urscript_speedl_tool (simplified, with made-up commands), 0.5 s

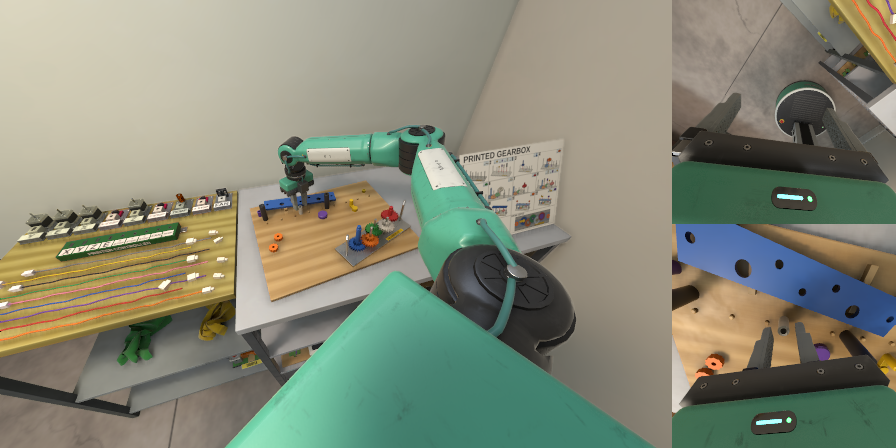R -132 527 648, 0 100 -1, 72 1 69, 30. L -552 317 38, 0 100 0, 70 0 72, 110. Base. Head -46 44. Camera 584, 0 70 72, 100 0 0

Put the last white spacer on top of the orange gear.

right: speedl(in_tool([0.000, -0.001, 0.029, 0.00, 0.00, 0.00]), a=5)
right: rq_move(186)
left: speedl(in_tool([0.000, 0.000, 0.000, 0.00, 0.00, 0.00]), a=5)
left: rq_move(0)
set_base([0.000, 0.000, 0.000])
set_head([0.00, 0.00])
